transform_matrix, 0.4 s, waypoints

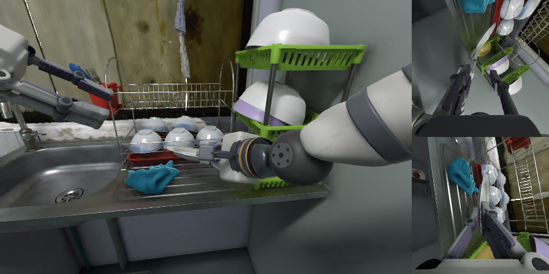R 462 102 128, 62 65 -44, 55 4 83, 3. L 338 255 277, 59 -61 -54, 79 27 56, 40. Camera 110 22 337, 89 21 -39, 23 -97 0
right matrix: -0.553 0.551 0.625 0.462 0.763 0.035 0.645 0.102 0.334 0.834 -0.440 0.128; gripper: 0.003
left matrix: 0.196 0.787 0.585 0.338 0.748 0.266 -0.609 0.255 -0.635 0.557 -0.536 0.277; gripper: 0.040

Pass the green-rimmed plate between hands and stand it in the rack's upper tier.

right matrix: -0.507 0.680 0.530 0.444 0.690 -0.048 0.722 0.132 0.516 0.732 -0.445 0.164; gripper: 0.000
left matrix: 0.257 0.830 0.494 0.360 0.880 0.010 -0.475 0.256 -0.399 0.557 -0.728 0.279; gripper: 0.036
